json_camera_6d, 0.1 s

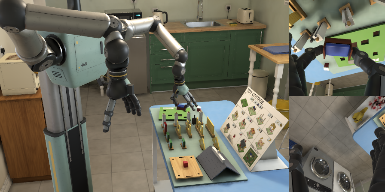R -80 76 1061, 3 92 39, 57 -33 75, 126, tips 0 -75 145, 23 74 147, 0 74 147, -23 74 147. L 223 54 1881, 13 85 51, -89 -13 45, 44, tips 0 33 145, 23 -84 143, 0 -29 146, -23 -84 143. Base. Camera 1722, -3 -92 -39
{"right": {"position": [-0.080, 0.076, 1.061], "rotation": [-0.820, -0.204, 0.536, 0.572, -0.333, 0.749], "gripper": 0.126, "thumb": [0.000, -0.075, 0.145], "index": [0.023, 0.074, 0.147], "middle": [0.000, 0.074, 0.147], "ring": [-0.023, 0.074, 0.147]}, "left": {"position": [0.223, 0.054, 1.881], "rotation": [-0.446, 0.506, -0.738, -0.885, -0.128, 0.448], "gripper": 0.044, "thumb": [0.000, 0.033, 0.145], "index": [0.023, -0.084, 0.143], "middle": [0.000, -0.029, 0.146], "ring": [-0.023, -0.084, 0.143]}, "base": [0.000, 0.000, 0.000]}

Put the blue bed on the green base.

{"right": {"position": [-0.080, 0.076, 1.061], "rotation": [-0.820, -0.203, 0.536, 0.572, -0.333, 0.749], "gripper": 0.126, "thumb": [0.000, -0.075, 0.145], "index": [0.023, 0.074, 0.147], "middle": [0.000, 0.074, 0.147], "ring": [-0.023, 0.074, 0.147]}, "left": {"position": [0.219, 0.055, 1.936], "rotation": [-0.246, 0.531, -0.811, -0.964, -0.048, 0.261], "gripper": 0.029, "thumb": [0.000, 0.020, 0.142], "index": [0.023, -0.082, 0.144], "middle": [0.000, -0.010, 0.141], "ring": [-0.023, -0.082, 0.144]}, "base": [0.000, 0.000, 0.000]}
